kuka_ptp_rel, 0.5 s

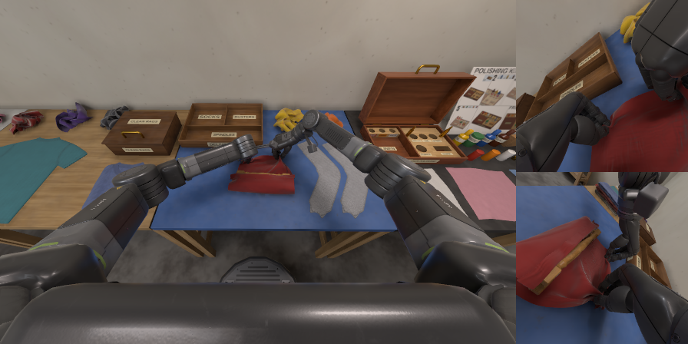R joints 62 21 -68 52 97 -63 -74, 565 -99 33, 8 0 -100, 1 100 0, 0, tips 17 43 125, 21 56 125, 3 50 127, -12 47 122, -27 48 110. L joints 57 15 -78 75 22 -73 77, 561 45 15, 0 -1 -100, -98 -19 0, 0, tips 14 -40 124, 22 -50 126, 3 -50 125, -13 -47 121, -28 -49 109. Torso joints 361. Base. Head 0 54. Camera 67 -1 623, 58 0 -82, 0 -100 0

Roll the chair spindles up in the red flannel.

R: PTP_REL {A1 -0.05, A2 0.18, A3 -0.02, A4 0.40, A5 -0.06, A6 0.08, A7 0.21}
L: PTP_REL {A1 0.49, A2 3.12, A3 -0.14, A4 4.87, A5 0.35, A6 0.71, A7 -2.59}
L: GRIP(0.3)
